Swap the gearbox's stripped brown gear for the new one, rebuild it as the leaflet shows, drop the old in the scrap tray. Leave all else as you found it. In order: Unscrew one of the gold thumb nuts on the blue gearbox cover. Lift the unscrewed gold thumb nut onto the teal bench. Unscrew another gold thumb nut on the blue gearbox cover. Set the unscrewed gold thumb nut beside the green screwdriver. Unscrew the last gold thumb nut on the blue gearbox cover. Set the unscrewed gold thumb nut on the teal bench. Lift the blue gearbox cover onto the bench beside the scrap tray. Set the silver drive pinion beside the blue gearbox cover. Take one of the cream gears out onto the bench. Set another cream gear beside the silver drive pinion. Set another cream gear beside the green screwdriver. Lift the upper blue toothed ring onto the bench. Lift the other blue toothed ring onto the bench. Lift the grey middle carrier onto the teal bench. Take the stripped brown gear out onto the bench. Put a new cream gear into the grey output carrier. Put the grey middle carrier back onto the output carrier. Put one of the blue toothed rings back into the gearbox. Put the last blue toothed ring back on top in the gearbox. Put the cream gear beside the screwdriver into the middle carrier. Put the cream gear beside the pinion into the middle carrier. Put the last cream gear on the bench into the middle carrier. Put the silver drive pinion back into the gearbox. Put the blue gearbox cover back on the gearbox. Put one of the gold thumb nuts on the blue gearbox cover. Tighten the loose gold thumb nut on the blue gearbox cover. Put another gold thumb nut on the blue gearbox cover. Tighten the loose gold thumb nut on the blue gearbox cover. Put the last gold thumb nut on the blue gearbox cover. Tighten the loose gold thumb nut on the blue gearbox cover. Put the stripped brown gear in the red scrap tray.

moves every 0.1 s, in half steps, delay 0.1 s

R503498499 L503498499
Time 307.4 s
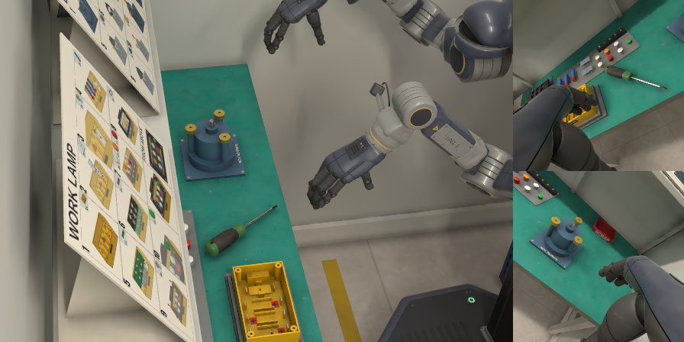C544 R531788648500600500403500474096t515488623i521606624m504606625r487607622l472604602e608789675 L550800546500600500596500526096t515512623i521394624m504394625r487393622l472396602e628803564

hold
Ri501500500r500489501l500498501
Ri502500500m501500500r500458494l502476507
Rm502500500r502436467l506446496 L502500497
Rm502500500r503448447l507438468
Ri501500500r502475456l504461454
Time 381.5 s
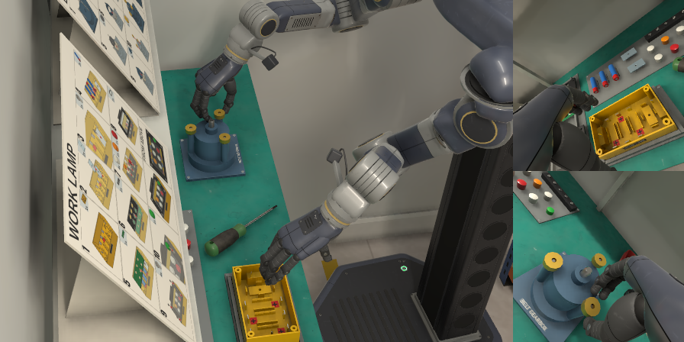C544 R486816621501600500408501461031t514524624i523570625m507570625r490540564l478540557e563789684 L526801501500600500596500527096t515512623i521394624m504394625r487393622l472396602e571794562

R501500498502610501500r500500502l500500502
R502500497502612501500t503501500e438526423
R503500495503610499500t505503500i501499500
R503498495503578499500t506504500l501500501
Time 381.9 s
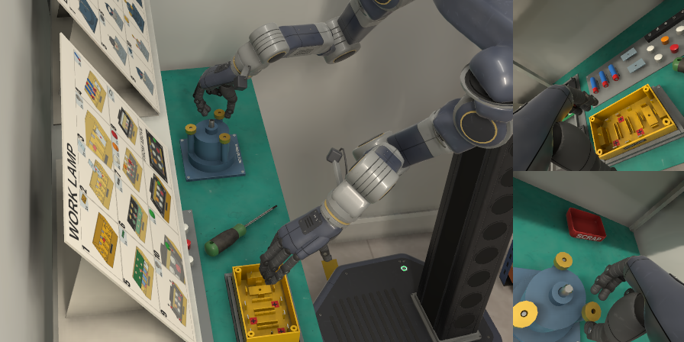C544 R486816621500600499409500542034t511521624i523571625m507570626r490540566l478540559e557799668 L526801501500600500596500527096t515512623i521394624m504394625r487393622l472396602e571794562

R502498497503534499500t506506500
hold
R502500501500500500500t502506499
R502500501
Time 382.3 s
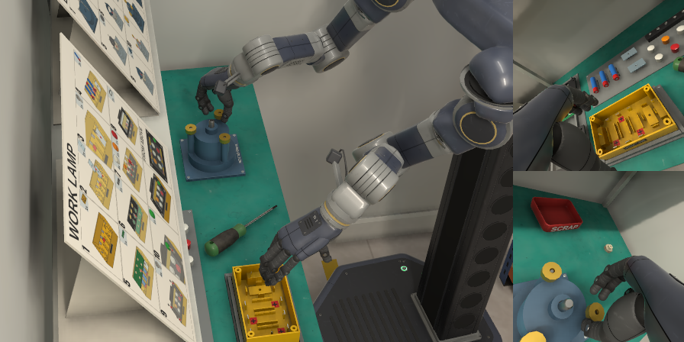C544 R486816621500600500422500563033t516522625i524570625m507570626r490540566l479540560e549799660 L526801500500600500596500527096t515512623i521394624m504394625r487393622l472396602e571794562

Rt501505499i500499500m500498500
Rt499502500i500496501m500494500
R499500502501498498500
R501500503501494498500t499501500i500495500m500495500
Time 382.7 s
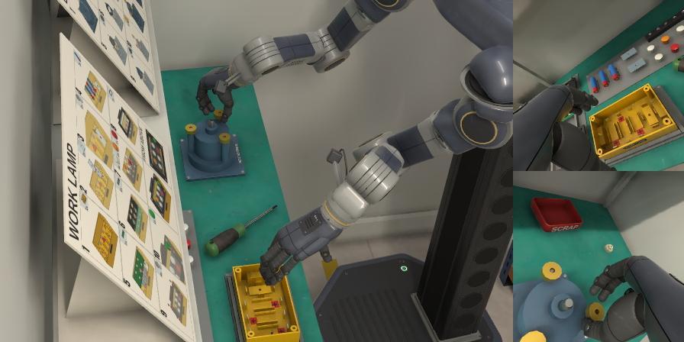C544 R486816621500600500422500563030t516522625i524568626m507566626r490540566l479540560e549799660 L526801500500600500596500527096t515512623i521394624m504394625r487393622l472396602e571794562

R502502501500492500500t499509498i499496499m500497499
R503502499500470500500t501526493i498490497m499491496r500500498l500500498e521498523
R503500502501438498500t503541483i497483493m499484491r500500497
R501498506502412501500t504547477i497481491m499482490r500500497l500500497e558490560
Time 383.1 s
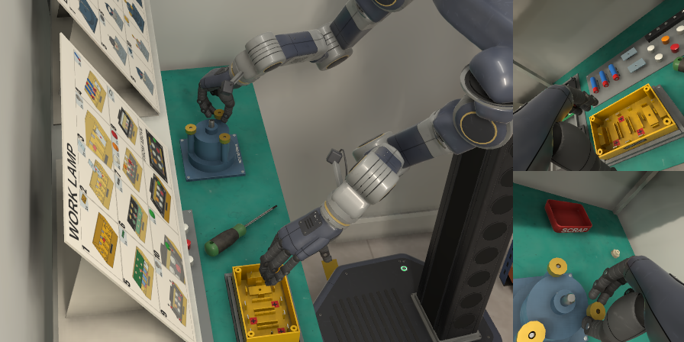C544 R486816620501600500412501548018t517526624i523560624m506559623r490540565l479540559e551799663 L526801500500600500596500527096t515512623i521394624m504394625r487393622l472396602e571794562

R497498508501398503500t501539482i499489495m499487493r500500497
R497498508500390500500t497536484i499489496m499486493r500500497l501501498e545462580
R499498512500390500500t491527488i500491497m498487494r500500497l501501498e521444584
R501496513500390500500t491515494i499493498m500491497r500500497l501501498e501434578
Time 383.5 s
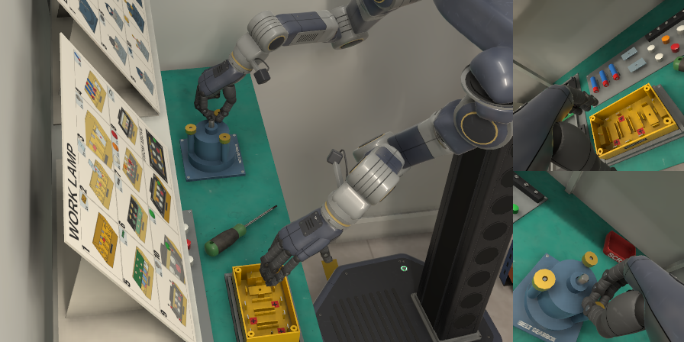C544 R486816619501600501404501474000t530546618i522554622m506555621r490540562l479540556e562795677 L526801500500600500596500527096t515512623i521394624m504394625r487393622l472396602e571794562

R503498514500392500500t489502501i499494499m500495500l500500498
R506498513499394502500t487494504i500496500m500500502r500501497l500500498
R506498513497392501500t486489506m500501502l500500498
R504498515500388500500t486486507i501496500m500502502r500501498l500500498
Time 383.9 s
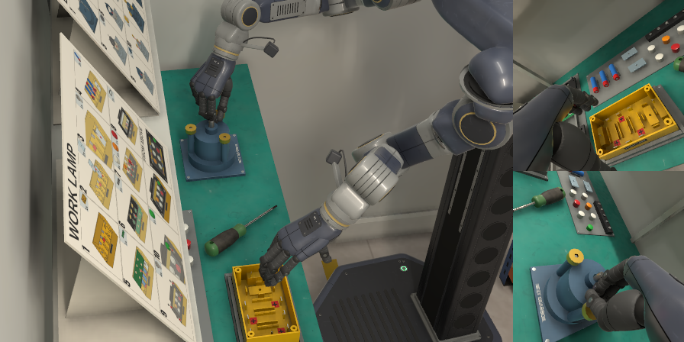C544 R486816619500600500452500412000t530555616i522557624m506551622r490541558l479541553e558781689 L526801500500600500596500527096t515512623i521394624m504394625r487393622l472396602e571794562

R499498519500388500500t486485507i500497500m500501501r499501499l500501499
R497500519500388500500t485484507i500497500m500502501r499501500
R495502518502388501500t484481508i500496499m501503501r500501501l500500501e401450461
R491502518502416501500i500497499r500500503l501499502
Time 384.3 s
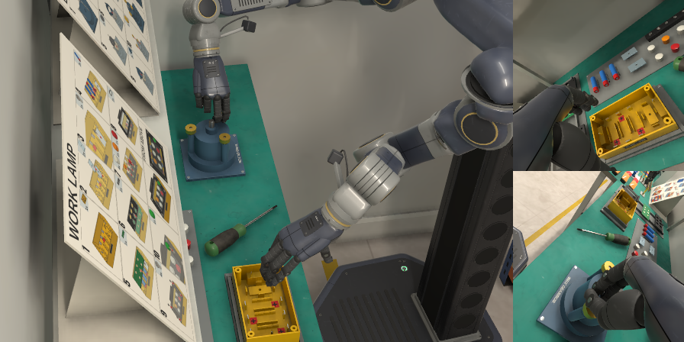C544 R488816619500600499532499405000t531555616i523559626m506556625r490542557l478542552e541773686 L527801500500600500596500527096t515512623i521394624m504394625r487393622l472396602e571794562

R488502514500462500500t484482507l501499503
R487504513502490501500t485482507m500496499r500499503l501499503
Rt485482507r500499503l500499503
R486504510t489481507r500500502
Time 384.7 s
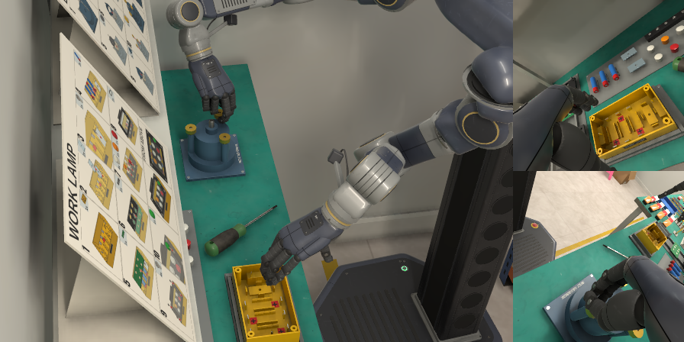C544 R489815620501600500557499418000t530553617i524559626m507561627r490541561l479540555e532768682 L527801500500600500596500527096t515512623i521394624m504394625r487393622l472396602e571794562

R486504510501504503500t488481507i500499500m500496498r500500502
R486506507501508503500t489477507i500504500m500501498r500500502l500500502
R486506507501530503500t489473507i500508500m500506498r500500502
R486506507502562501500t489473507i500509500m499506499r500500502l500500502e547520527
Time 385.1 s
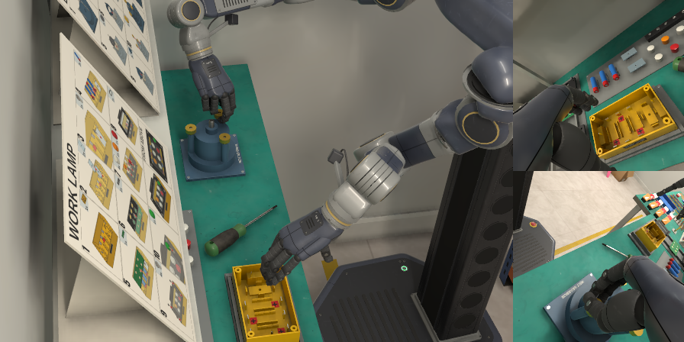C544 R488815620501600500553500415000t530549618i524562626m507564627r490541564l478539558e532768682 L527801500500600500596500527096t515512623i521394624m504394625r487393622l472396602e571794562

R489506502502586501500t487475505i499507499m499505499r500500502e571530535
R498502499500602500500t491491501e586536533
R494500498499610504500t495499500m499502500r500499501l501500501
R492506497502610501500i499500500
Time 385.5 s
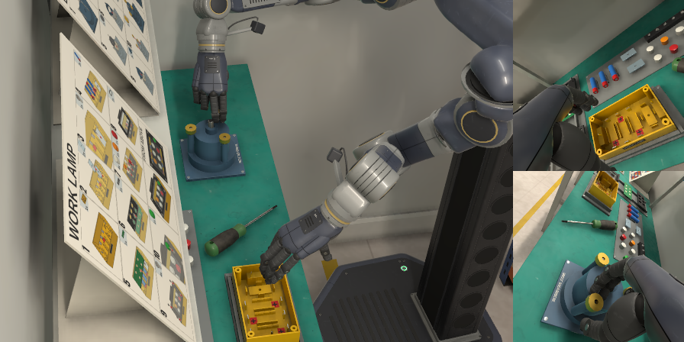C544 R487815622500600500489500401033t516521625i524571625m507568624r490541566l478539559e546774689 L527801501500600500596500527096t515512623i521394624m504394625r487393622l472396602e571794562

R497504493500606500500m499504501
R502500497502602501500i500499501m500500501
R504500498502602501500
R503500499502606501500
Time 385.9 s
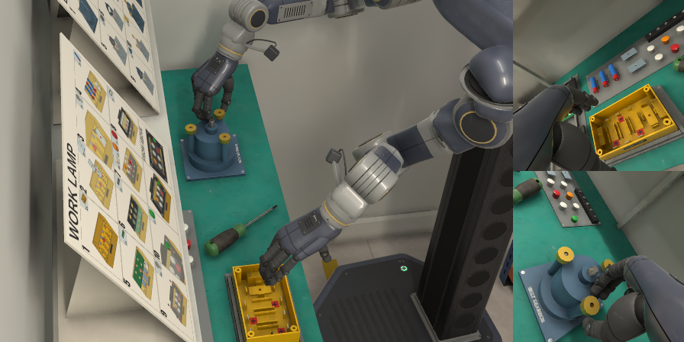C544 R486816621500600500423500437031t515524625i523569625m506571625r490540566l479539560e561783689 L526801500500600500596500527096t515512623i521394624m504394625r487393622l472396602e571794562

R500500500502610501500
R501500498502612501500i500502500e464552424
R502500497500612500500t502502500
R501500498503612499500e427522418
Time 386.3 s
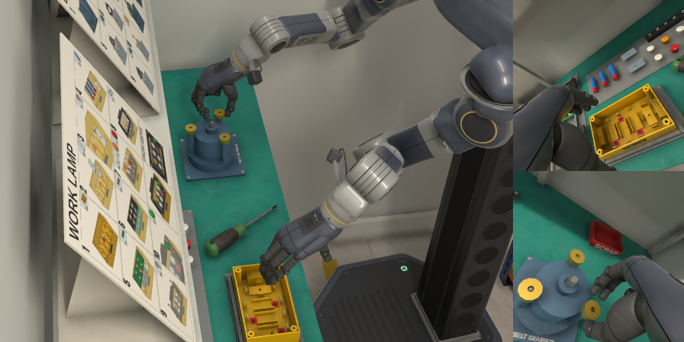C544 R486816621500600499401500514033t513522625i523569626m506570626r490540566l479539560e560795676 L526801501500600500596500527096t515512623i521394624m504394625r487393622l472396602e571794562

R502500497503594499500i501500500
R502498497502550501500t504506499i500499500
hold
R502500501501502498500t504507499
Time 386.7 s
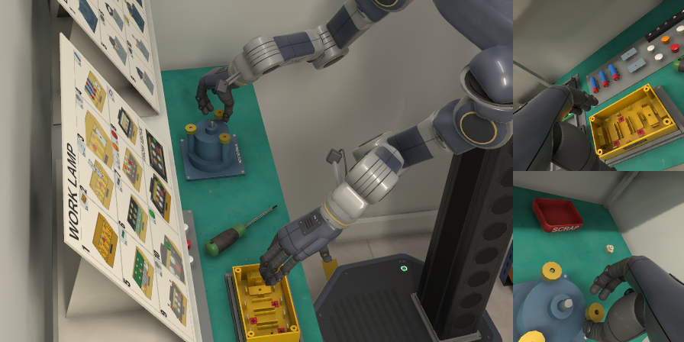C544 R486816621499600499422500562034t513521625i524569626m506570626r490540566l479539560e549798662 L526801500500600500596500527096t515512623i521394624m504394625r487393622l472396602e571794562

Rt504507499
hold
Rt502505499i500496500m500496500
Rt500503500i500494500m500494500
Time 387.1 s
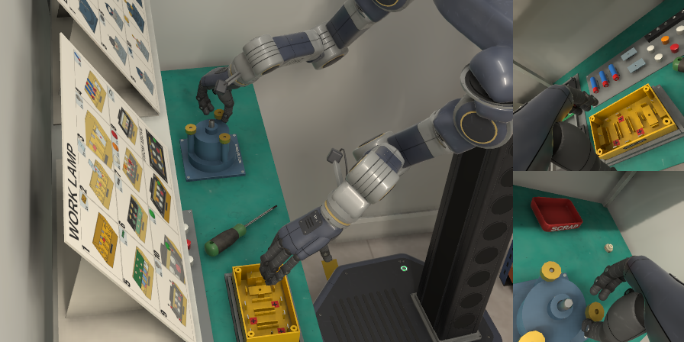C544 R486816621500600499422500563033t515522625i523569626m506570626r490540566l479539560e549798662 L526801501500600500596500527096t515512623i521394624m504394625r487393622l472396602e571794562

R502498501501498498500t500502500m500494500
R502498501501494498500t500506499i500499499m500498499
R502500501500490500500t501521494i499494497m500494496r500501498l500500498
R503500499500482500500t503537486i498486494m499487493r500500497
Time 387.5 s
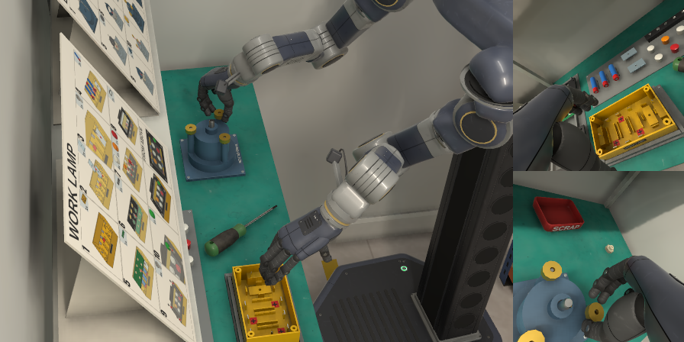C544 R486816621500600500420500561027t515522625i523564625m506564625r490540566l479539560e548798662 L526801500500600500596500527096t515512623i521394624m504394625r487393622l472396602e571794562

R502498501502470501500t506548477i497480492m499481490r500500497l500500497e518498524
R497498505502440501500i498486494m499485493r500500497
R496498507500408500500t504544478i498486494m499483492r500500497l501500498e557482569
R496498507500392500500t501542479m499486493r500500497l501501498e557466584
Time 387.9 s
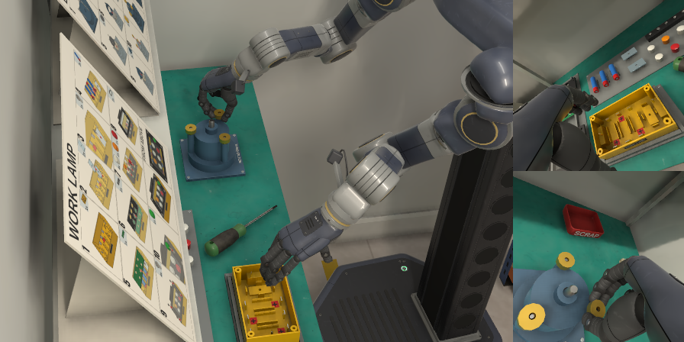C544 R487816620501600500404501530013t520529624i522557622m505557622r490540562l479539557e554798667 L527801500500600500596500527096t515512623i521394624m504394625r487393622l472396602e571794562

R497498508499390502500t497537483i499488496m501490496r500500497l501501498e543452584
R497498508499392502500t492531487i500490497m502495498l500500498
R497498508500392500500t489523491i500494498m502498499r500501497l500500498
R497500508500394500500t486515495i500497499m501500500l500500498
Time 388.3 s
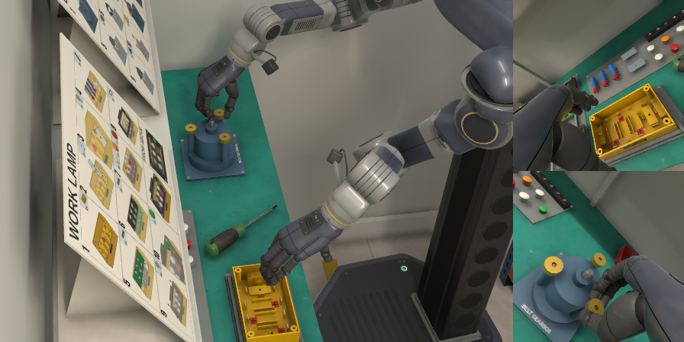C544 R487816620501600500413501451013t524530623i523559624m505557623r490540559l479540554e562789684 L527801500500600500596500527096t515512623i521394624m504394625r487393622l472396602e571794562

R494500508499396502500t487508497i500499500m501501500r500501498l500501498
R493500510498394503500t490504499i500501501m500502501r499501498l500501498
R492500509499390502500i500498500m500499500
R494500506498388499500t495509497i499493497m500496498r499502499l500501499
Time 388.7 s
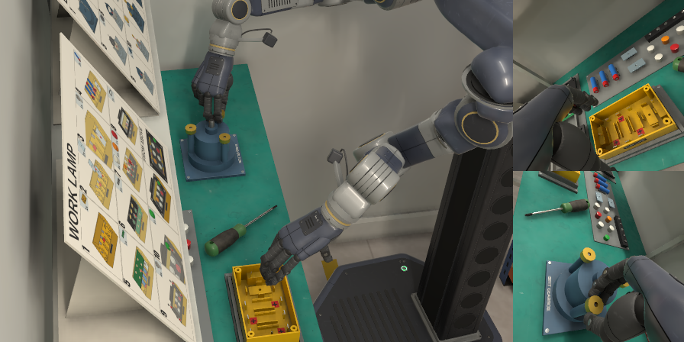C544 R487816621500600501474501404017t513531623i524564625m506561624r490541557l479541551e554776692 L527801500500600500596500527096t515512623i521394624m504394625r487393622l472396602e571794562

R501502503498388499500t501511497i498486495m500494497
R505502503500386500500t505512496i498488496m500497498e406458454
R506500506502388501500t506514495i497486496m499496498
R504498508500420500500t506515495i497485496m499495498
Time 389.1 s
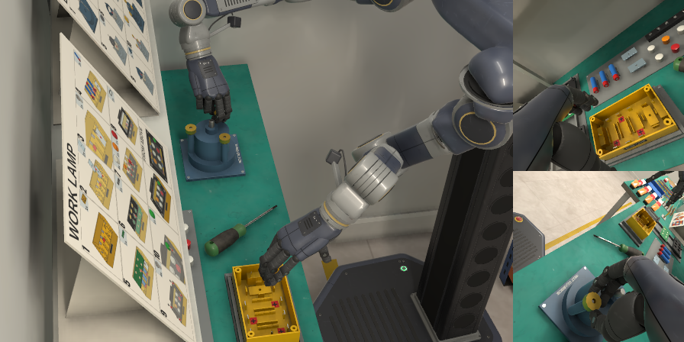C544 R486816620500600500554500416010t511537621i525567625m506558622r490543556l478542551e534769684 L526801500500600500596500527096t515512623i521394624m504394625r487393622l472396602e571794562

R503498509501464498500t506515494i498483495
Rt506516494i498481495m500493498
Rt505515495i498482495
Rt505511496i498485496m500494498
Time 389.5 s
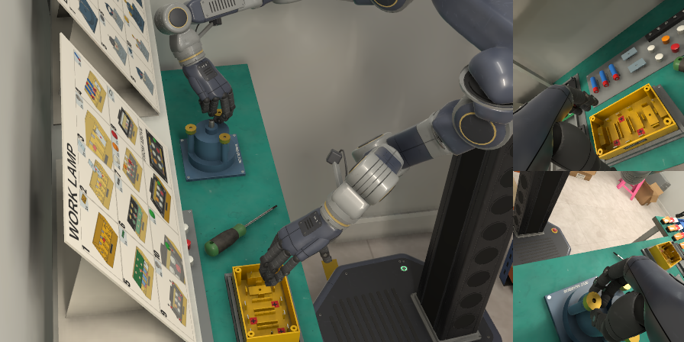C544 R486816619500600499573499432009t511538621i524567626m505557623r490543556l478542551e526765678 L526801500500600500596500527096t515512623i521394624m504394625r487393622l472396602e571795562

R504500512502502501500t503505499i499494499m500498499
R504500512502506501500t501500500i500501500m500501500
R502500511501516498500t501499500i500502500m500502500e509498511
R503502509501526498500t501497499i500503499m500502499
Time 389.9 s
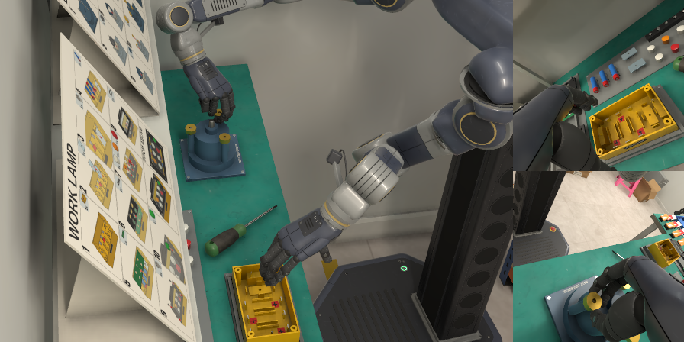C544 R486816620500600499570500429012t510537622i524569626m505560624r490543556l478542551e527765679 L526801500500600500596500527096t515512623i521394624m504394625r487393622l472396602e571794562

R504502508502554501500t501496500i500503499m500502499
R504502505502588501500t502492501m500505500r500499502l500499501e573532546
R505500503500606500500t503491502m501506501r500499504l501498505
R500498500499610502500t503493502i498500500m501506501r501497505l500499504
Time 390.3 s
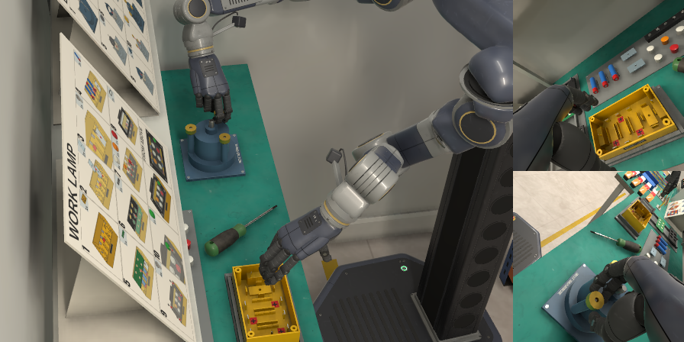C544 R487816621501600501528501404022t511531622i525571625m506566624r490542557l478541551e537769686 L526801501500600500596500527096t515512623i521394624m504394625r487393622l472396602e571794563

R493500496499610502500t503495502m501504502r500499506l501498504e583532526
R496504495500604500500i499498500m500504502r500500504l501498503
R499502494500602500500r500501503l501499503
R502500497502600501500i500498500m500501501r500500502
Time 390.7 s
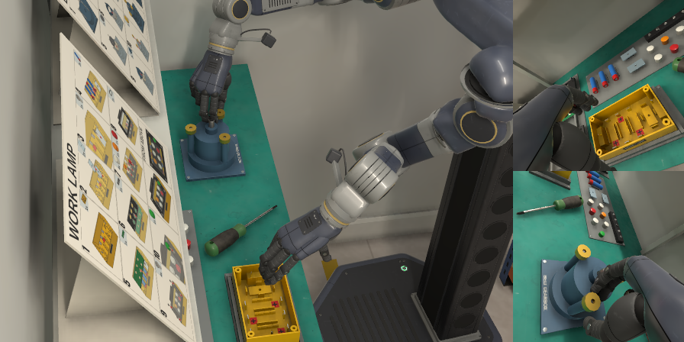C544 R486816621500600500451500413031t515525624i523570625m507571625r490541563l479539557e555776692 L526801501500600500596500527096t515512623i521394624m504394625r487393622l472396602e571794562

R504502498502600501500r500500502l500500502
R503500499500604500500m499500500
R500500500500606500500i500501500m499499500r500499501l500500501
R499500497502608501500
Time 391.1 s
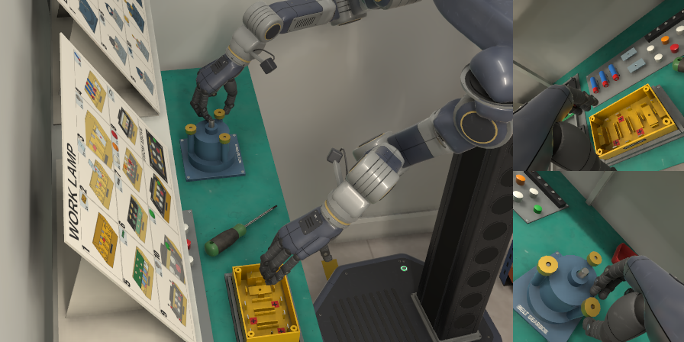C544 R486816621500600500404500472031t514524625i523568625m506571626r490541565l479538559e561786687 L526801501500600500596500527096t515512623i521394624m504394625r487393622l472396602e571794562

R502498497503610499500m500498500
R502498497503612499500e428528414
R502500497502598501500t503504499
R502500497502556501500t504505499
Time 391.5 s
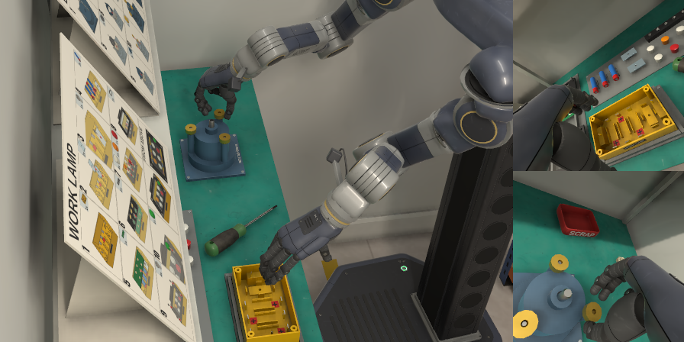C544 R486816621500600499409500542034t512521625i523569625m506569626r490540566l479539559e552796669 L526801501500600500596500527096t515512623i521394624m504394625r487393622l472396602e571794562

Rt505506499
Rt505506499
Rt504507499
Rt504507499
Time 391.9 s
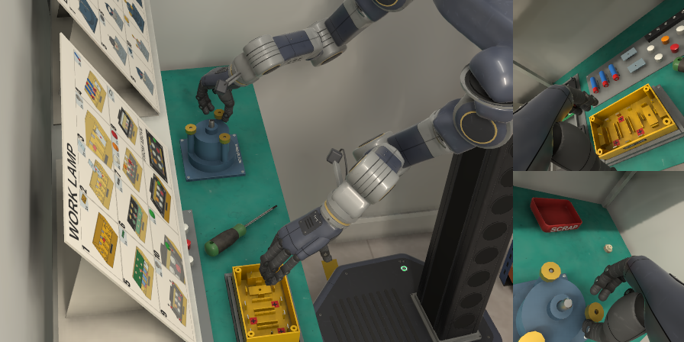C544 R486816621499600500422499563033t515521624i523569625m506569626r490540566l479539559e548797663 L526801501500600500596500527096t515512623i521394624m504394625r487393622l472396602e571794562

Rt503508499
Re502508489
Rt502508499e513520473
Re523526462
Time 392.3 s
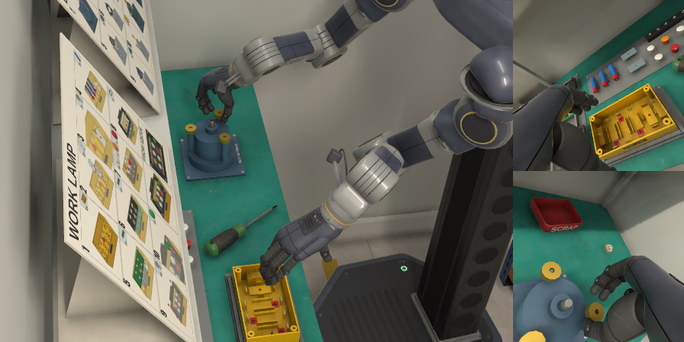C544 R486816621499600500422499563032t516522624i523569625m506569626r490540566l479539559e548798662 L526801500500600500596500527096t515512623i521394624m504394625r487393622l472396602e571794562

Rt501509499e525524459
Re517516471
hold
hold
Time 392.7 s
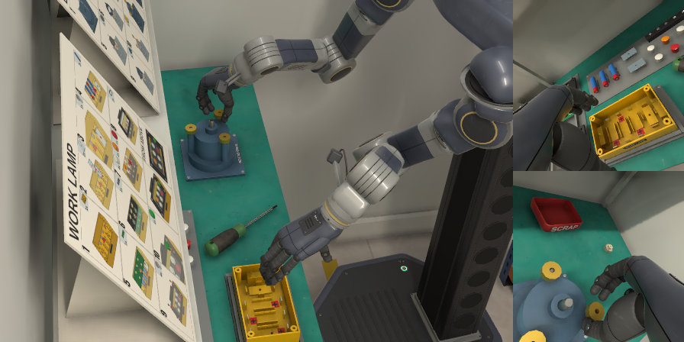C544 R486816621499600500422500563031t516523625i523569625m506569626r490540566l479539559e553803655 L526801500500600500596500527096t515512623i521394624m504394625r487393622l472396602e571794562

Rt500505499i500497500m500495499
R501500503501498498500t499503499i500496500m500494499
R501500503501494498500t499502499i500496500
R502500501500486500500i500496500m500497500
R503500499498456499500t500507499i500499500m500499500
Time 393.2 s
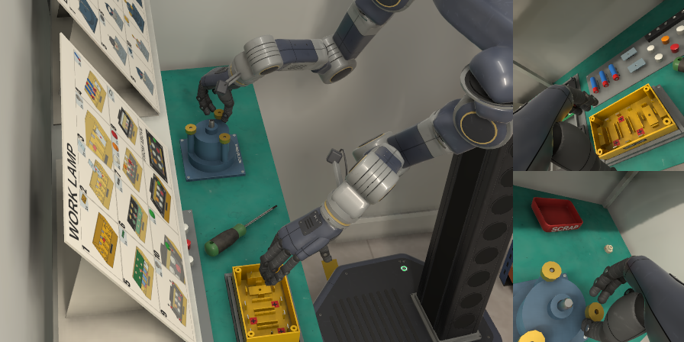C544 R486816621499600500421499562028t516522625i523566625m506564625r490540566l479539559e553803655 L526801500500600500596500527096t515512623i521394624m504394625r487393622l472396602e571794562

R502500501499424497500t501522495i499493498m500493497r500501498l500501498
R503500502501402498500t502538486i498485494m499486493r500500497l501500497e565506529
R502500504500392500500t503547477i497480492m499481490r500500497l501501497
R497498508501390503500t501542478i498486494m499485492r500500497l501501497e529482558
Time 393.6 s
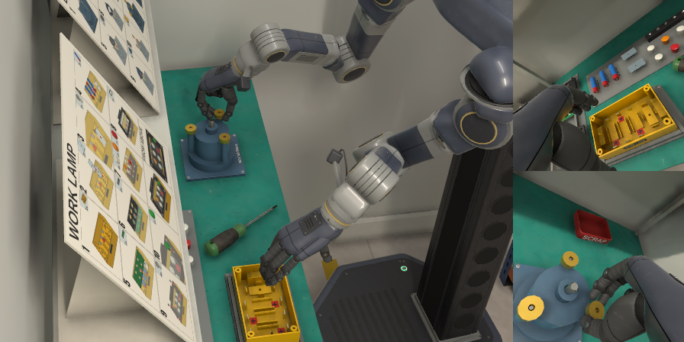C544 R487816620501600500401501517016t520528624i523558623m506558623r490540564l479539558e564805659 L527801500500600500596500527096t515512623i521394624m504394625r487393622l472396602e571794562

R496498507501388503500t499540480i498485494m499484492r500500497
R497498508499388502500t496536483i499486495m499486494r500500497l500500498
R496498509499388502500t491530487i499488495m500490495r500500497l500500498
R496498509499388502500t486521492i499492497m501494498l500500498
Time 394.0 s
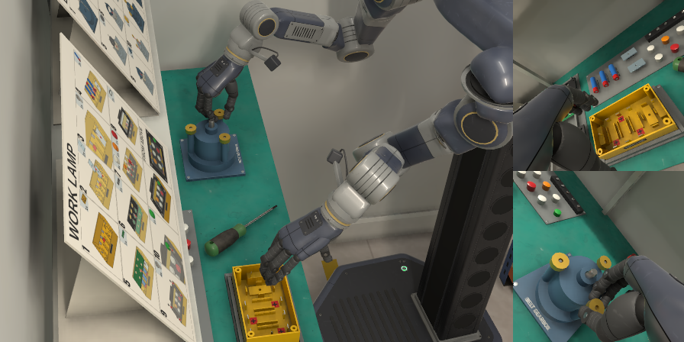C544 R487816620501600501421501439008t528534622i523559624m505555622r490540561l479540555e566799673 L526801500500600500596500527096t515512623i521394624m504394625r487393622l472396602e571794562

R497498508500388500500t482513496i499495498m500497499r500501497l500501498
R494498508500390500500t481507498i499497499m501499500l500501498
R493498510497390501500t484504499i500498500m501499500
R494500506497388501500t486501499i499497499m501500499r500501499l500501499e400436489
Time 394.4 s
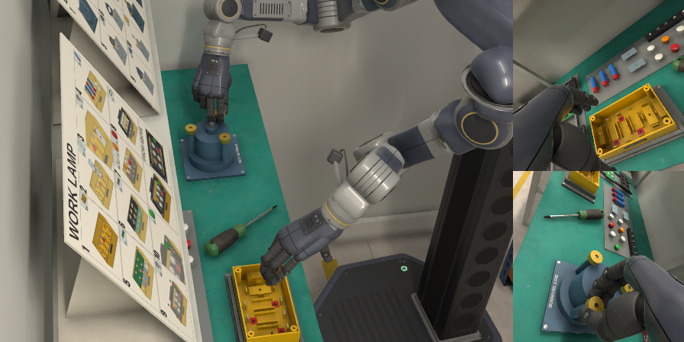C544 R488816620500600501491501400013t525533623i524563625m505559624r490541557l478541552e550786681 L527801500500600500596500527096t515512623i521394624m504394625r487393622l472396602e571794562

R495502504500394500500t493501499i499496499e405438477
R499500504500432500500t501501500i498491498r499502499
R504498505500474500500t504508498m500495499r499501500
Rt505517494i498485496m499492497l500500501
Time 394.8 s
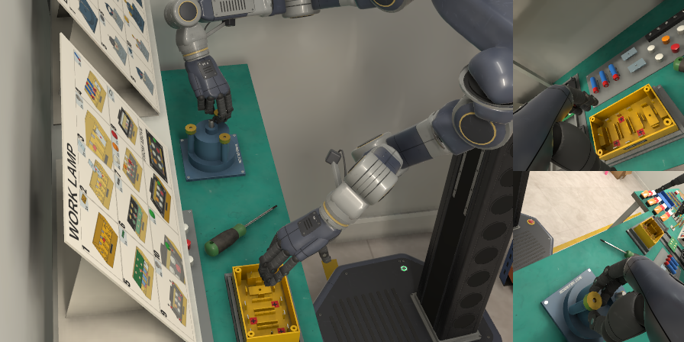C544 R486816620500600499556500417015t512534623i524568626m506560624r490542556l478542551e533776678 L526801500500600500596500527096t515512623i521394624m504394625r487393622l472396602e571795562

Rt504520492i498484495m499490496
Rt503514495i498488497m500494497l501500500
R503500507501502498500t501504499i499496499m501499499l500500499
R503500507500512500500t500498501i500501500m501503501
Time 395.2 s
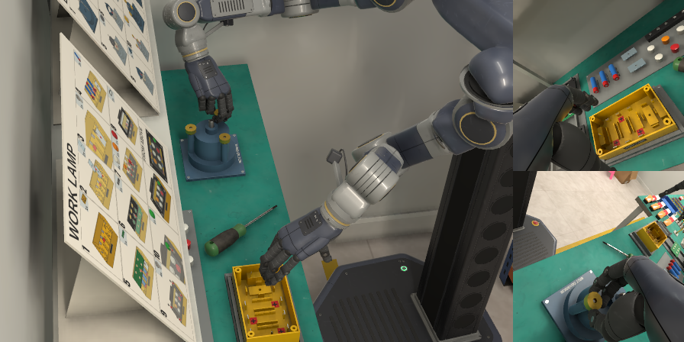C544 R486816620500600499558500418011t513536622i524567626m505557623r490543557l478542552e533775677 L526801500500600500596500527096t515512623i521394624m504394625r487393622l472396602e571795562

R504500505502542501500t500496501i500502500m500503501
R504500505502574501500t500495500i500502499m500504500
R503500502500594500500t501495500i499503500m500504500e582546521
R500500500499606502500i498503500
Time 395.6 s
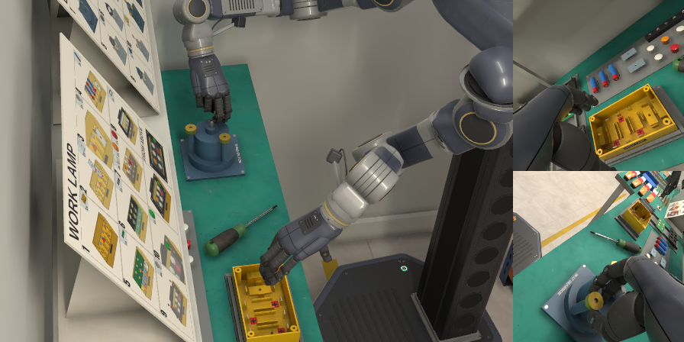C544 R487816621500600501530501405018t513533623i526570626m506563624r490542557l478542551e540780680 L526801501500600500596500527096t515512623i521394624m504394625r487393622l472396602e571795562

R499502497500610500500i499502500
R499500494500612500500i500501500
R501500496500610500500i500501500
R502500497501610503500
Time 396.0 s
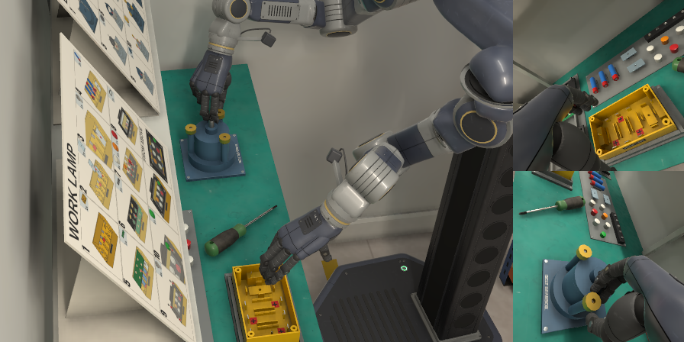C544 R486816621501600500451501413023t514530623i524571625m506565624r490542557l478542551e559792679 L526801501500600500596500527096t515512623i521394624m504394625r487393622l472396602e571794562

R502500497502610501500e534546438
R501500496500610500500t501501500i500502501
R501500496502610501500t501503500
R503500495503610499500t503504500i500501501e455514448
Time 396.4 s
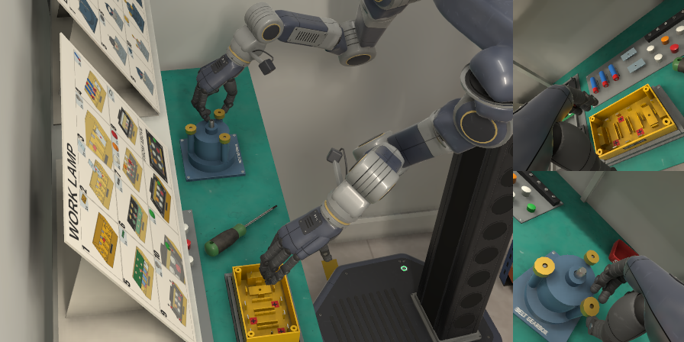C544 R486816621500600500403500477026t511527623i524572625m506565624r490542557l478542551e568802667 L526801501500600500596500527096t515512623i521394624m504394625r487393622l472396602e571794562

R503500495501610498500i500499500
R502500494502604501500t507506499i500498499
R500498493502564501500t508507499
R499498494502524501500t510508499i500499500
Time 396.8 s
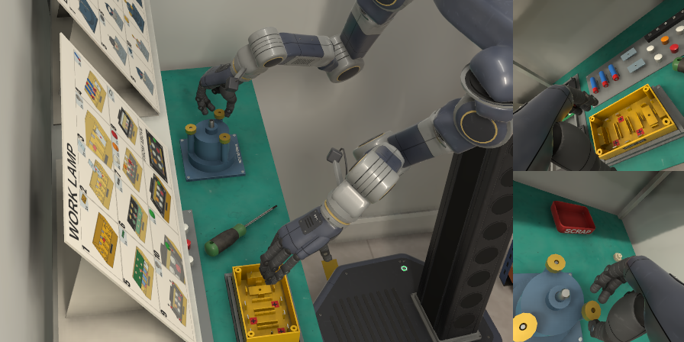C544 R487816622500600499416500555028t508525623i524572626m506565624r490542557l478542551e556804656 L526801501500600500596500527096t515512623i521394624m504394625r487393622l472396602e571794562

Rt510510498
Rt509512497
R497500501t507506499i500497499m500501501r500498504l501498504
R497500501501498498500t502501500i500493499m500498501r500498509l501497509
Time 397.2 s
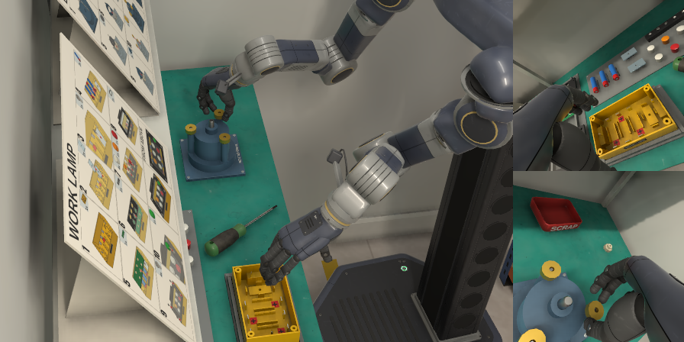C544 R487816621499600500422500563028t515525624i524571626m506565624r490542557l478542551e554803654 L527801500500600500596500527096t515512623i521394624m504394625r487393622l472396602e571794562

R498500503t499499501
R501500503500494500500e499496509
R502500501500490500500t499503500i500501500e503498509
R502502501501468498500t500517496i499495499m500494498r500500499l501501499e524504514
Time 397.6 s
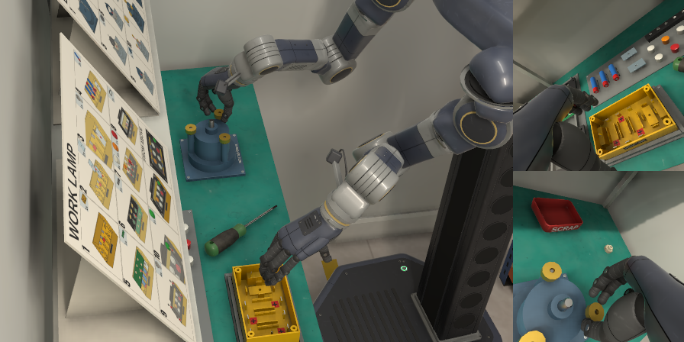C544 R486816621499600500421499562027t516522625i524564625m506563625r490540565l478539559e553803655 L526801500500600500596500527096t515512623i521394624m504394625r487393622l472396602e571794562

R502502501499436497500t502533489i498487496m500487494r500500497l501500497
R503500502498412499500t504547478i497479492m499481490l501500497e566508531
R500498507499398502500r500500497l501500497
R497498508501390503500t498535484i498488495m500485492r500500497l501501497e538484554
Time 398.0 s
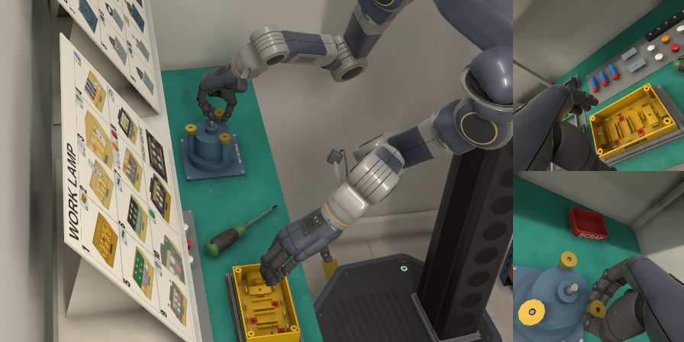C544 R487816620501600500405501533015t520528624i523557623m506558623r490541564l479539558e562804660 L527801500500600500596500527096t515512623i521394624m504394625r487393622l472396602e571794562

R496498509501388503500t492527488i498490496m501486493e510466572
R497498508499388502500t486520492i499493497m501491496r500501497l500500498
R498496511499390502500t489514495i499496499m499494498r500501497l500500498
R498496513499390502500t488503500i500499500m502498500l500500498
